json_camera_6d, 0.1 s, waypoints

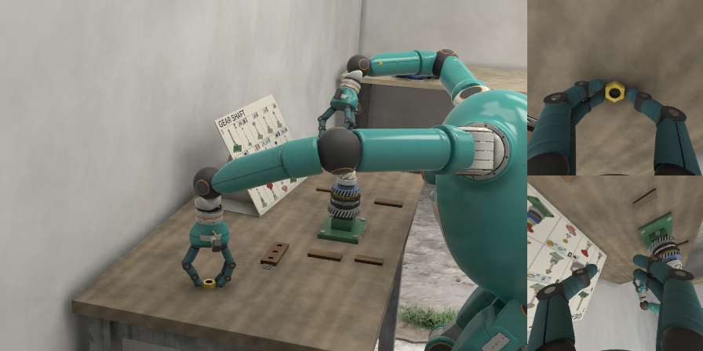R 201 -122 2140, -38 90 -20, 71 14 -69, 50, tips 0 -34 145, 12 33 146, -12 34 147. L -125 237 1632, -3 95 33, -97 5 -23, 32, tips 0 25 145, 12 -24 146, -12 -24 146. Camera 766, 3 -95 -32
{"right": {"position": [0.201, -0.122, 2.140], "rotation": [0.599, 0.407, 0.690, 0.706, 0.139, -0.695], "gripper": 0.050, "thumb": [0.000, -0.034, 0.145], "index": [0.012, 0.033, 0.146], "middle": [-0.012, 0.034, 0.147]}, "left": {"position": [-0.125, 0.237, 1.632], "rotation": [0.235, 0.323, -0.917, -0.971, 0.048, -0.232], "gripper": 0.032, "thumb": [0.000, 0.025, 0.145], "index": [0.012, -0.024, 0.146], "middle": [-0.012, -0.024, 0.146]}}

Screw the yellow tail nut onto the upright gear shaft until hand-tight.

{"right": {"position": [0.201, -0.122, 2.139], "rotation": [0.588, 0.406, 0.699, 0.716, 0.140, -0.684], "gripper": 0.051, "thumb": [0.000, -0.034, 0.145], "index": [0.012, 0.034, 0.147], "middle": [-0.012, 0.034, 0.147]}, "left": {"position": [-0.124, 0.239, 1.632], "rotation": [0.244, 0.310, -0.919, -0.970, 0.056, -0.238], "gripper": 0.021, "thumb": [0.000, 0.015, 0.142], "index": [0.012, -0.017, 0.144], "middle": [-0.012, -0.018, 0.144]}}
